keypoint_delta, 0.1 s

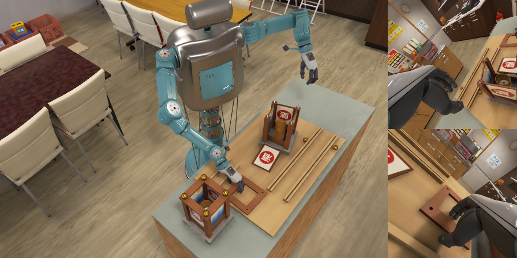R 85 1273 795, 4 100 -3, 69 -5 -72, 52, tips 16 12 125, 21 79 125, 4 79 125. L 474 946 1186, -1 100 0, -42 0 91, 34, tips 15 -22 124, 24 -72 125, 6 -71 125. Base. Camera 2101, -7 73 68, 100 10 0

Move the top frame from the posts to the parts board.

R499487501496500502502500496t499499500i500500500m500500500 L500500500502500495498500504t500500500i500500500 B500500500
